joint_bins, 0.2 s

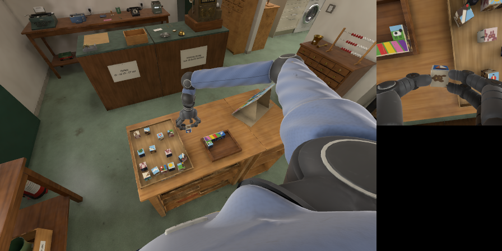R joints 72 51 -95 97 -72 -14 63, 716 -357 133, 0 0 -100, 32 95 0, 32, tips 0 -27 159, 15 27 160, -15 27 160. Torso joints 908. Base. Head -28 50. Camera 126 -44 959, 56 -30 -77, -47 -88 0

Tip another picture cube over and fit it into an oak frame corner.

123 140 134 130 129 128 166 29 128 128 128 128 128 128 128 127 127 128 128 128 128 128 128
